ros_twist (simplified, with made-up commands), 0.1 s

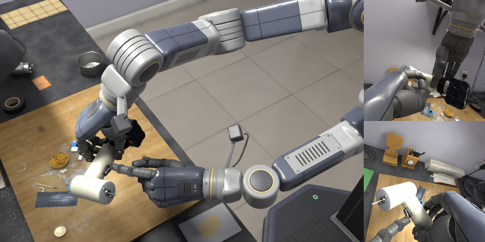R 647 -293 194, -18 12 -98, 84 -51 -21, 29, tips 23 33 123, 22 81 126, 3 72 124, -14 66 123, -28 86 110. L 602 -249 165, 24 -86 -44, -92 -6 -39, 0, tips 33 -78 94, 29 -110 121, 5 -41 64, -9 -38 59, -22 -37 55. Camera 776 155 802, -36 -55 -75, -84 55 1

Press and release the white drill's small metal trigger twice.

right_twist: {linear: {x: 0.000, y: 0.000, z: 0.000}, angular: {x: 0.00, y: 0.00, z: 0.00}}
right_gripper: {position: 0.013}
right_thumb: {thumb_x: 0.000, thumb_y: 0.000, thumb_z: 0.000}
right_index: {index_x: 0.000, index_y: 0.000, index_z: 0.000}
right_middle: {middle_x: 0.000, middle_y: 0.000, middle_z: 0.000}
right_ring: {ring_x: 0.000, ring_y: 0.000, ring_z: 0.000}
right_little: {little_x: 0.000, little_y: 0.000, little_z: 0.000}
left_twist: {linear: {x: 0.018, y: -0.045, z: -0.015}, angular: {x: 0.00, y: 0.00, z: 0.00}}
left_gripper: {position: 0.000}
left_thumb: {thumb_x: 0.000, thumb_y: 0.000, thumb_z: 0.000}
left_index: {index_x: 0.000, index_y: 0.000, index_z: 0.000}
left_middle: {middle_x: 0.000, middle_y: 0.000, middle_z: 0.000}
left_ring: {ring_x: 0.000, ring_y: 0.000, ring_z: 0.000}
left_little: {little_x: 0.000, little_y: 0.000, little_z: 0.000}
